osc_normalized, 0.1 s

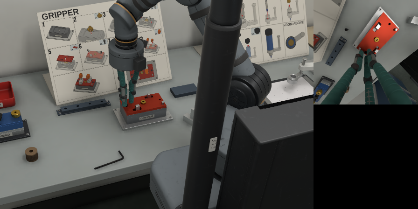R 491 132 79, -1 -1 -100, -16 -99 1, 15. Base. Camera -575 488 951, 72 -31 -62, -36 -93 5

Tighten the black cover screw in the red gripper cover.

[0.000, -0.001, -0.007, 0.000, 0.001, 0.152, 0.78, 0.000, 0.000, 0.000]
